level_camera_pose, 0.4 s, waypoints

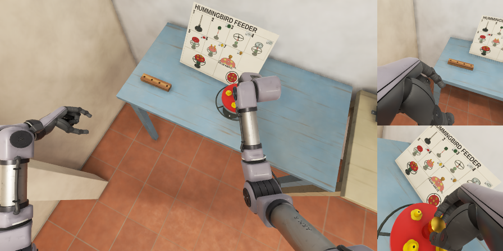R 220 671 414, -3 100 2, 6 -2 100, 25, tips 14 26 124, 22 66 125, 5 65 124, -12 43 56, -28 40 51. L -380 628 252, 62 78 0, 15 -11 -98, 31, tips 15 -15 125, 23 -79 126, 5 -43 74, -11 -40 66, -27 -38 59. Base. Camera 855, 0 93 36, 100 0 0
R555668354497600502506498600025t500500500i500500500m500500500r500500500l500500500 L405657313562578500515489402031t500500500i500500500m500500500r500500500l500500500 B500500500

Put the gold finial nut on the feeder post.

R555668354500600503577498564010t503516496i499492498m500494498 L405657313562578500515489402032i500501500
